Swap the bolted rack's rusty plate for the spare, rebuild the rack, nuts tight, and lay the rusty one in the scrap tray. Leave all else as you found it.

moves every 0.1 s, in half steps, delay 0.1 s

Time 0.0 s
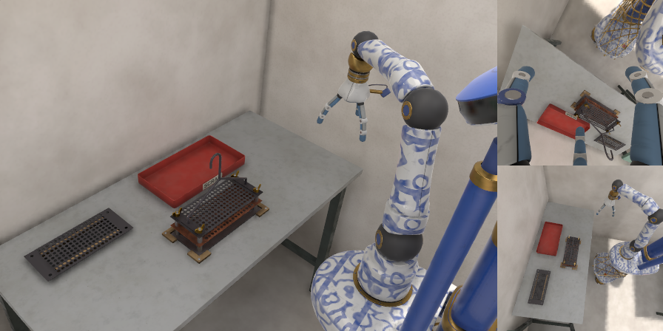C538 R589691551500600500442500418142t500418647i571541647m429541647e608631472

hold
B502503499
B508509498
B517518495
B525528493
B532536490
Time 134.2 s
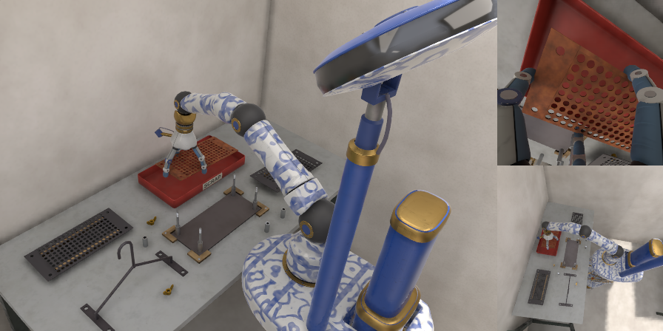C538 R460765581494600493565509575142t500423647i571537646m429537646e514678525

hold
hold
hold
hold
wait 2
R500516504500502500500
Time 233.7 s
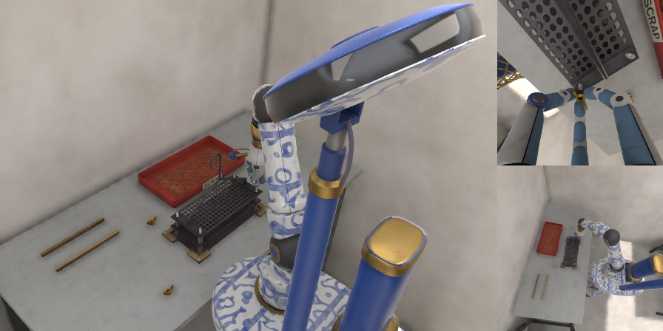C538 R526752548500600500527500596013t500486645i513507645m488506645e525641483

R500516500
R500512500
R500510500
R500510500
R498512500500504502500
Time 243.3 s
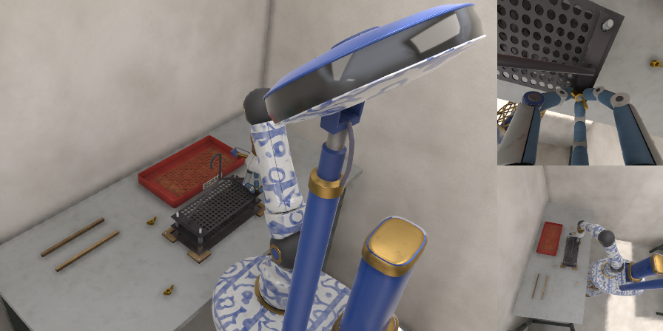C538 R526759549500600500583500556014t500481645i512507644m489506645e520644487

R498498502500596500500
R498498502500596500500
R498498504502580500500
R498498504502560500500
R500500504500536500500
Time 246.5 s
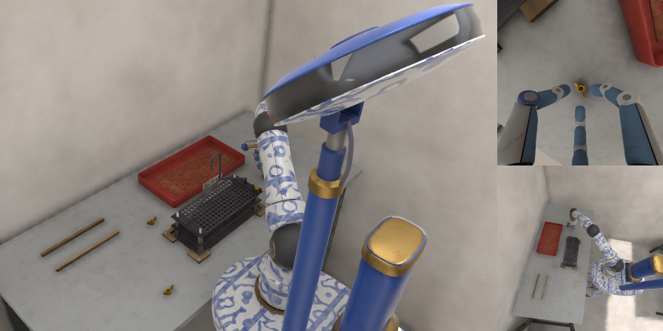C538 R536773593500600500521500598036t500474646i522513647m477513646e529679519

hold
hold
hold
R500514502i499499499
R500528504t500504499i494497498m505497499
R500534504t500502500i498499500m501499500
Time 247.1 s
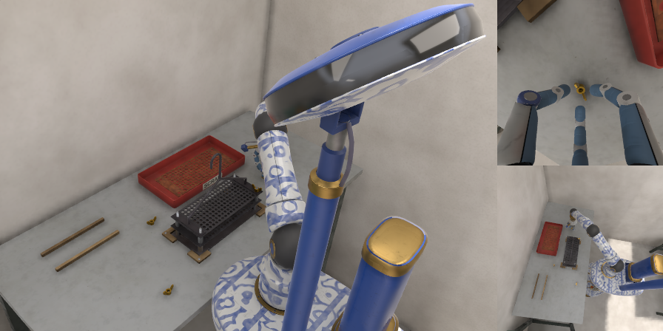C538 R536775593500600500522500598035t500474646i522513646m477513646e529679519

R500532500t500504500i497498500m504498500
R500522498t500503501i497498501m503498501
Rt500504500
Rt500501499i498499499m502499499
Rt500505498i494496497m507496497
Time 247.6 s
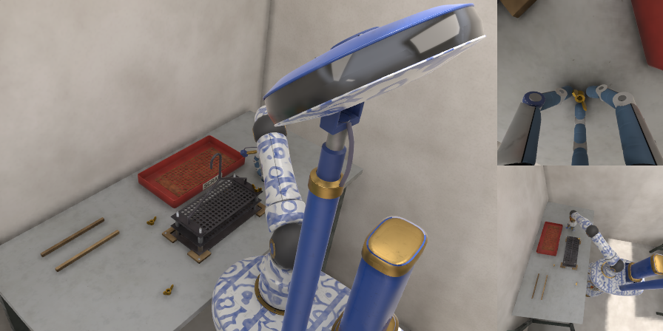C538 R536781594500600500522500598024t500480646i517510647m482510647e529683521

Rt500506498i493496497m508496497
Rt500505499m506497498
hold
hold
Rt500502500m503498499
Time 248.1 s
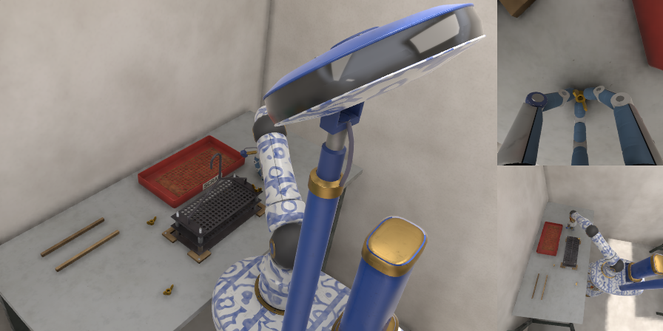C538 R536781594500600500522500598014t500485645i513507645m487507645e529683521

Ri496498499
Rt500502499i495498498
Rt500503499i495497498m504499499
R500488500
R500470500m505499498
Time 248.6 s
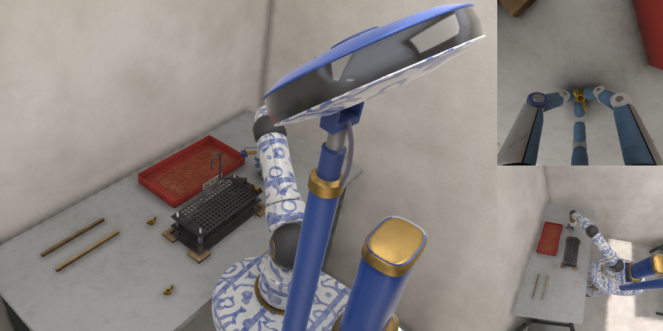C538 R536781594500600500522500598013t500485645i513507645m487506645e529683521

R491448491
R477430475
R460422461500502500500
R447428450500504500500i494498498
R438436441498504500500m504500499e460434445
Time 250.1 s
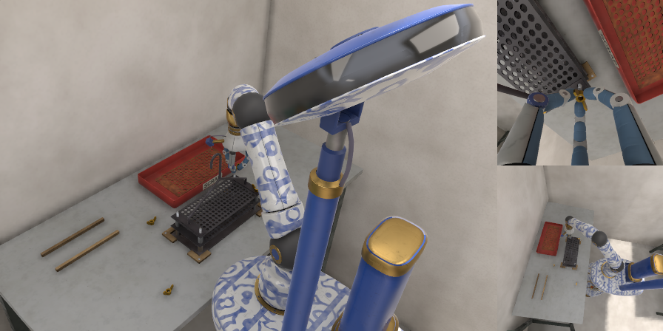C538 R507751565500600500526500597013t500486645i513507646m488507645e514652493

Rm505500498
hold
hold
R500500500
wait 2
R500510500
R500520498
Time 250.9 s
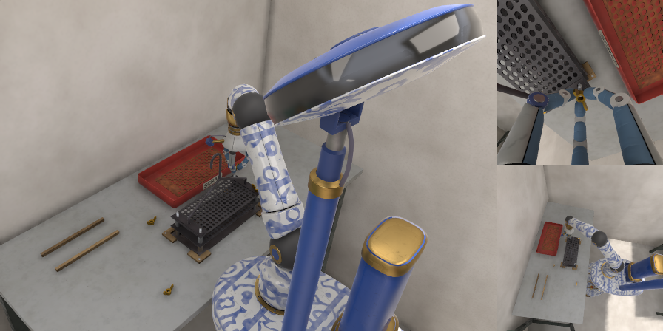C538 R507751565500600500526500597013t500486645i513507646m488507645e514652493

R500520498
R500516498
R500512500
R500512500
R500510500
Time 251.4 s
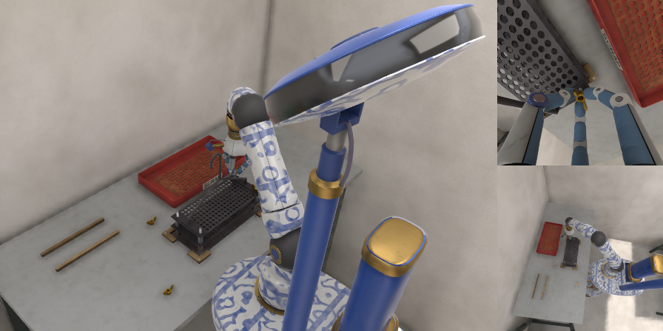C538 R507755565500600500526500597013t500486645i513507646m488507645e513653495

R500510500500504500500
R500508500500526500500
R500504500502548500500
R498502500502558500500i495497498m504498498
R498502500500554500500
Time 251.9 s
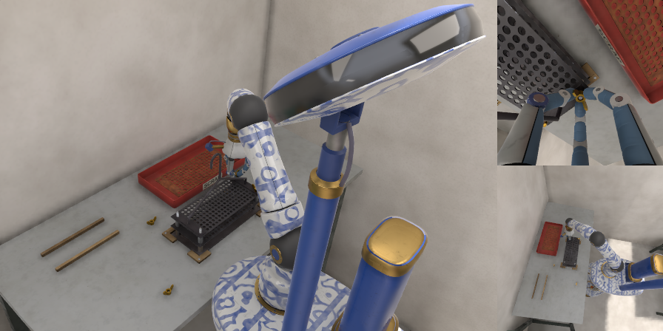C538 R507758565500600500543500590013t500486645i513507645m488507645e512654495

R498502500500534500500t500501499i496498498m503498498
R500500500500514500500t500502499i495497497
hold
Rt500501500i496498498m502499499
R498500500i497499499m501499500
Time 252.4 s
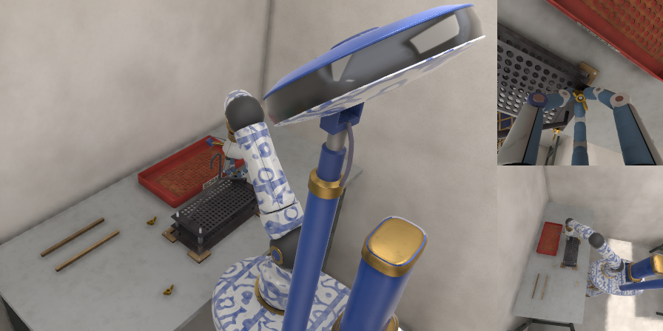C538 R507758565500600500565500576013t500486645i513507645m488507645e510655494

hold
Rt500501500
R500500502t500496501i501501500m498502500
R500498502t500488501i509505501m491506501
Rt500484501i514508501m486508501
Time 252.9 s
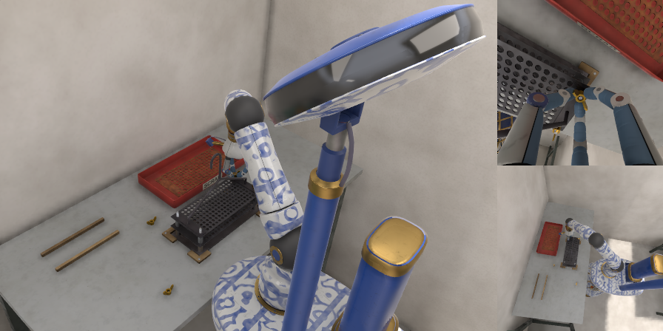C538 R507758565500600500565500576016t500483646i514508646m486508645e510655494

R500498502t500487501m488507501
Rt500493500
Ri503502500
R502498502
R506496505
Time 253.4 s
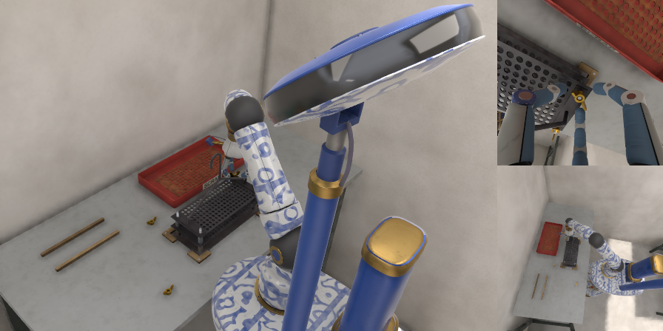C538 R507757565500600500565500576047t500468646i527516647m473516647e510655495

R507498507
R505500511498500502500
R499502526491500507500
R497504542484500514500
R511508549480500516500
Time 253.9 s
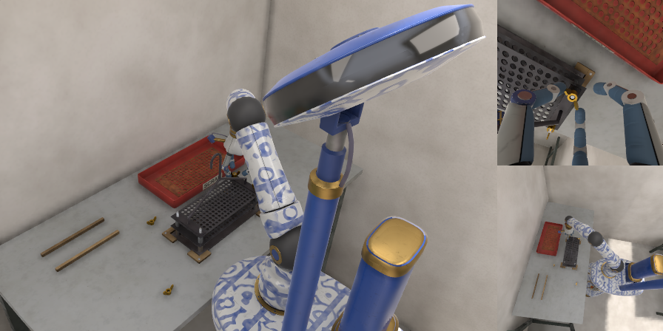C538 R507757569497600496565506576048t500466647i528516646m473516647e511657498

R527510545480500518500t500502500
R542508525484500516500t500503500
R548506501489500511500t500504499
R539502474495500506500t500505499
R527500457t500505499
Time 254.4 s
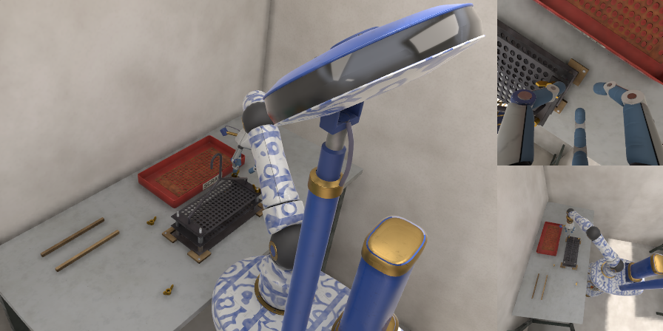C538 R514759575484597482563524574048t500467647i528516646m473516647e521668511

R501498454t500502500
R476500459
R458502479t500496501
R450502501t500492502
R457500528t500492502
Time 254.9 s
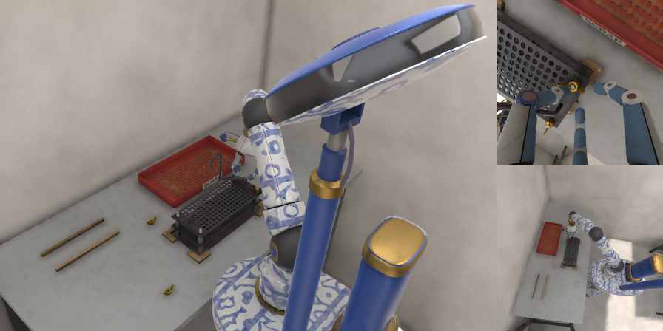C538 R512759567484597482562524574044t500473646i528516646m473516647e520662506

R477500544t500494501
R505500545
R528502535
R544500517t500503499
R547500495t500505499
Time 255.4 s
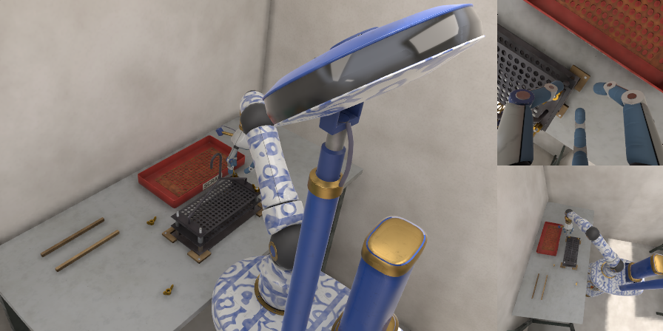C538 R510759576484597481562525574051t500463648i528516646m473516647e520669511

R537500472t500506499
R523500454t500506499
R497500453
R472500461
R456500481t500496501
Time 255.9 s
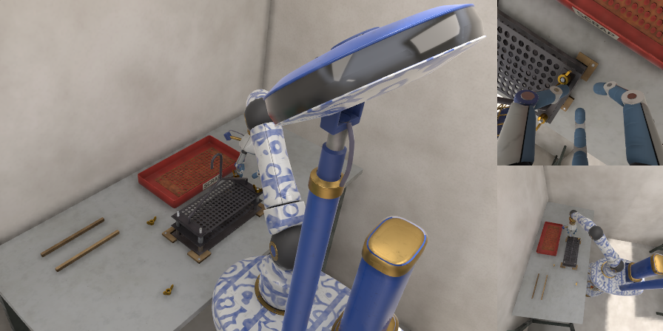C538 R516759569484597482563524574044t500474645i528516646m473516647e522663508

R449500505t500492502
R459502530t500491502
R479502544t500495501
R507500545
R528500535t500501500
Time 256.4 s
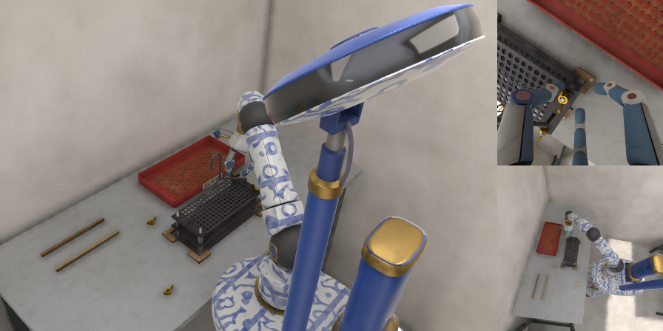C538 R508760573484597481562524574050t500464647i528516646m473516647e518667509

R543500513t500504500
R547500491t500505499
R534500467t500506499
R517500454t500505499
R491500453
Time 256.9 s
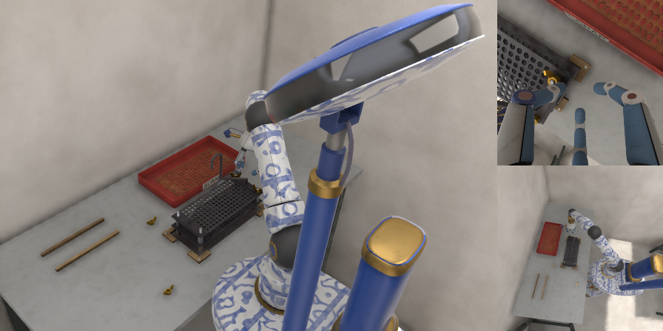C538 R516760573484597482563524574047t500469646i528516646m473516647e522667511

R468500462e476480477
R453500485t500496501e471498489
R449500509t500492502
R462502532t500492502
R483502544
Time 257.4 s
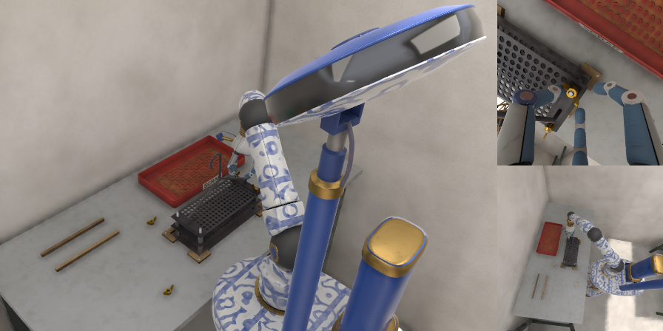C538 R509760569484597482562524574047t500468647i528516646m473516647e518664507

R512502541t500499500
R533500530
R545500509t500503499
R546500487t500505499
R532500465t500506499
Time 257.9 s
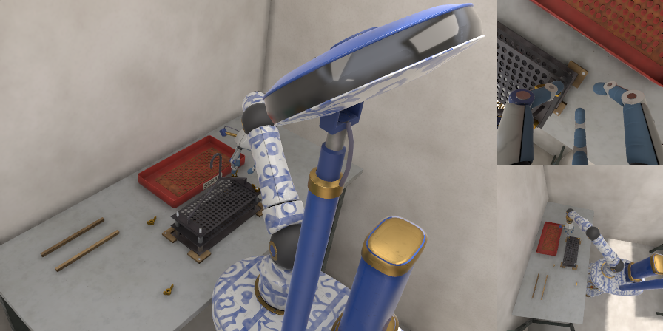C538 R513760576484597482563524574050t500463647i528516646m473516647e521670512

R515500451t500505499
R487498454
R465500466t500499500
R457498491507498495500t500496501
R455494511513498489500t500492502
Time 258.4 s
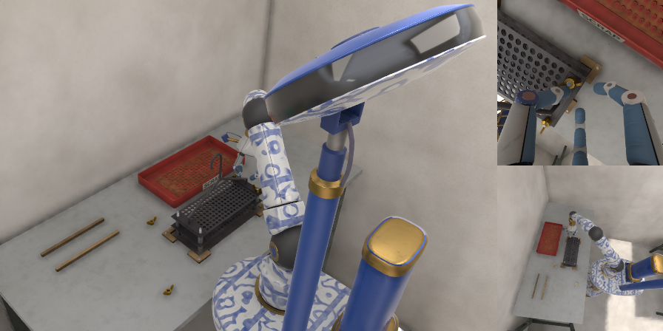C538 R514760567484597482563524574043t500475644i528516646m473516647e520662506

R467492506518500486500t500492503
R485494492518502484500t500498501i498499500m502499500
R492494483518500484500t500501500i496498500m504498500
R490492485516500486500t500501499i496498500m504498500
R489496489i496498500m504498500
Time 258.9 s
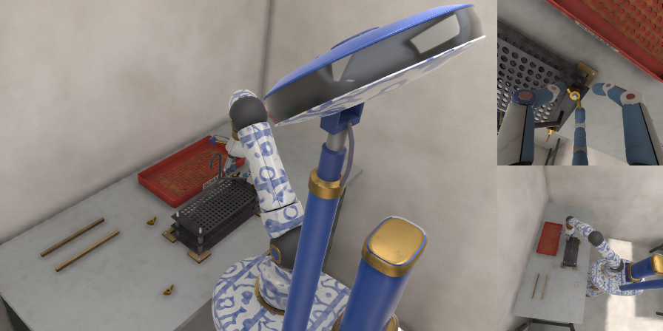C538 R508759566497600497564504577045t500467647i525515646m475514647e512657498

R493502491i496498500m504497500
R496502496t500501500i499499500m501499500
Rt500505499i495497498m505497498
Rt500504500i498499500m502499500
R500500500t500504500
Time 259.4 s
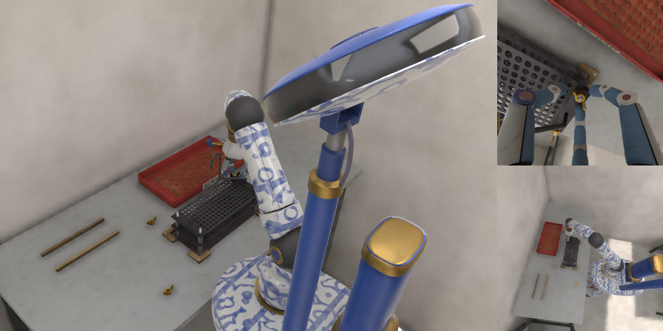C538 R507759565499600499564501576034t500470646i520512646m480511646e510655495

Rt500503501
Rt500504500
Rt500502500
Rt500503499i495497498m504498498
R500500500502502500500t500502500i498499500m502499500
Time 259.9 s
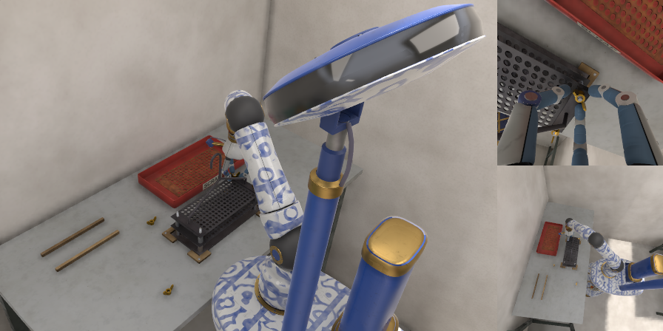C538 R507759565499600499564501576031t500475646i520512646m480511646e510656495

R500500500502506500500t500507500i497498500m503498500
R500498500500510500500t500510501i498498501m503499501
R500498500500508500500t500504500i497498500m503498500
Rt500502500i496498500m504498500
Rt500499499i496498500m504498500
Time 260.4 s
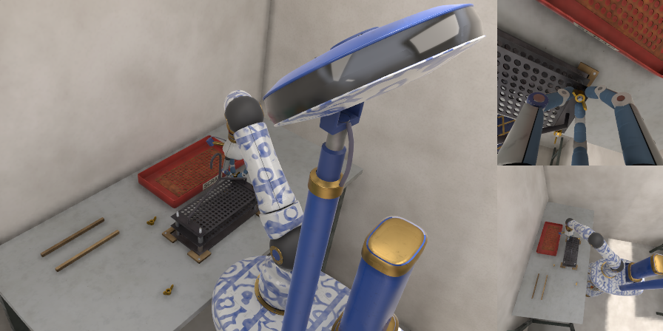C538 R507759565499600500569500573019t500482647i515509646m484509647e510655495

R500500500500504500500t500505498i497498498m503498498
R498500500500522500500t500506498i497498498m504498497
R498500500500544500500
R500500502500568500500t500505498i496498498m504498498
R500500502500586500500t500506498m505497498
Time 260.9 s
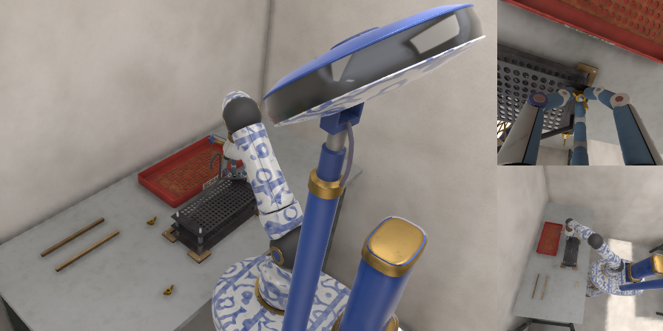C538 R507759565499600500583501556014t500484646i513508646m487508645e508656494

R500500502500594500500i494496497
R500498502500594500500t500507497i493496496m506496497
R502500502500580500500t500508497i492495496m507495496
R502500502500562500500t500508496i491495495m507495496
R502498502500534498500
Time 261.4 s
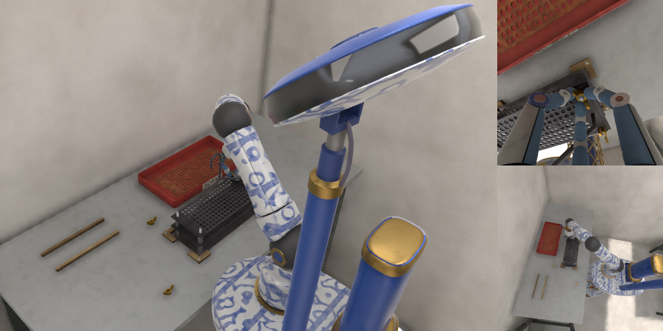C538 R506759565499600500599501483013t500485646i514507646m489508645e502659493

hold
R504500504
R504500504502502500500
hold
hold
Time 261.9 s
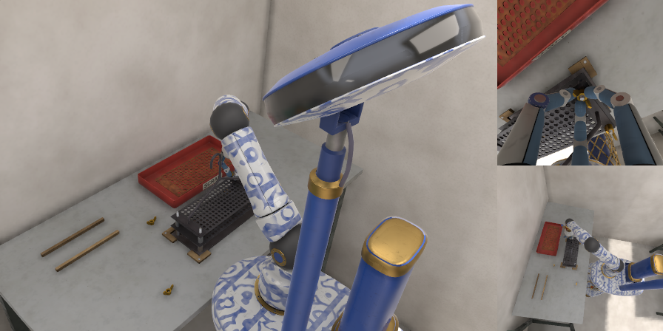C538 R506759565499600500596501474013t500486646i515507646m490506644e501659493

hold
Rt500504498i493497497m502498499
Rt500498500i499501499m496502501
Rt500494501i503503501m492504502
Rt500494501i504503501m492504502
Rt500494501i504503501
Rt500494500i502501500
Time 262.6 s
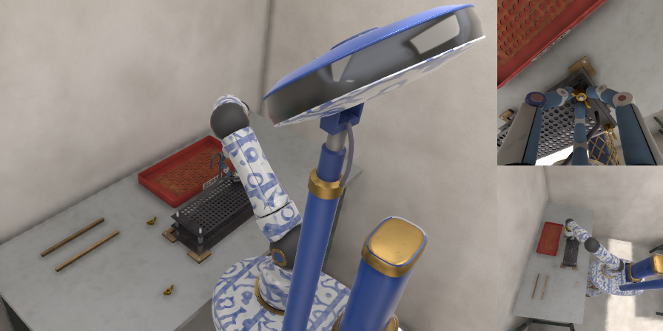C538 R506759565499600500596501473024t500480647i518510647m483510646e501659493

Rt500497500m499501500
R502496500t500497500i502501500m498502500
R500474500t500495500i504502500m496503500
R494452497500498500500i503502500
R467440486500490500500t500499500m498501500
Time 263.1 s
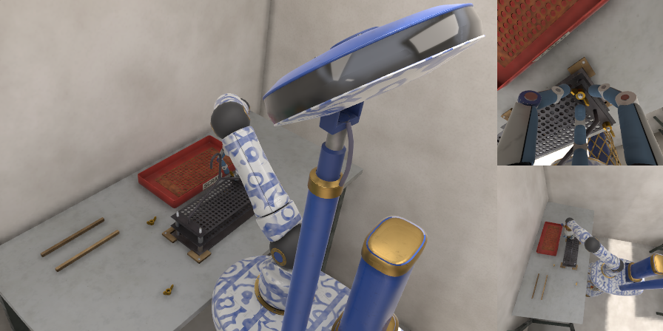C538 R507755565500600500596500473035t500473647i521512647m479512647e501659492

R439442471500480500500t500502500
R420450455500472500500
R414460442498468500500
R413472432498466500500
R413482426498462500500
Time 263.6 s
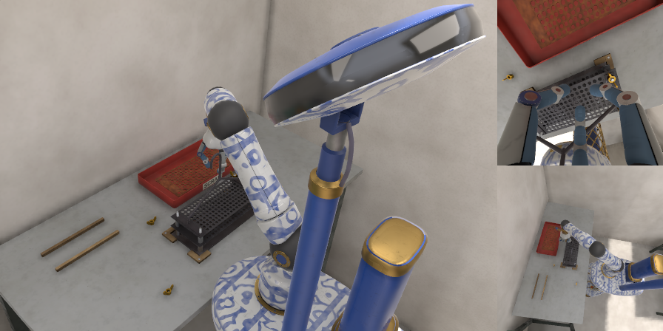C538 R489742554500600500600500495036t500474647i522513647m478513647e500651481

R420490419500458500500
R427498414500456500500e496478443
R433506408498454500500e498480445
R440512405498454500500
R446518400498452500500
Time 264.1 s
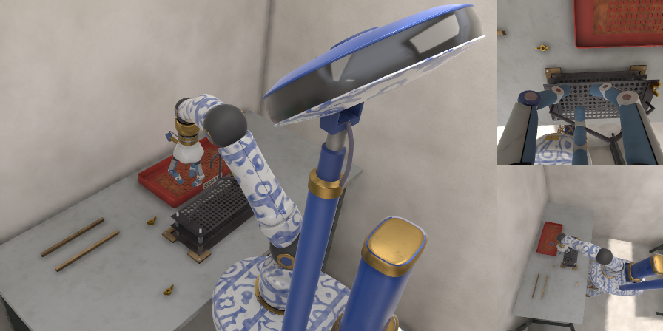C538 R469742532500600500594500534036t500474647i522513647m478513647e499645466

R453522396498452502500
R463526397500452502500
R471532396500452500500
R477538395498452500500
R483542396498454500500
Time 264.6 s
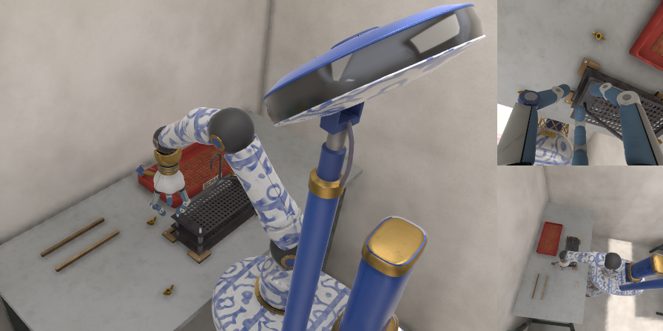C538 R459749504500600500570500571036t500474647i522513647m478513647e502640454

R491544396498456500500
R497546395500458500500
R505550400500460500500
R513554403498464500500
R519556403498468500500
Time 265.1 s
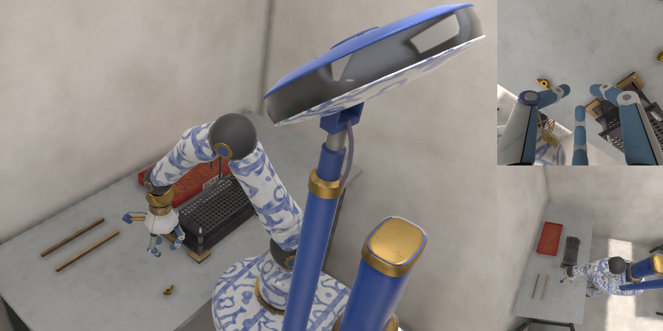C538 R458762477500600501538499593036t500474647i522513647m478513647e503638447

R522554410498472500500
R524544428498478500500
R521532452498486502500
R513518475
R505504490500498500500
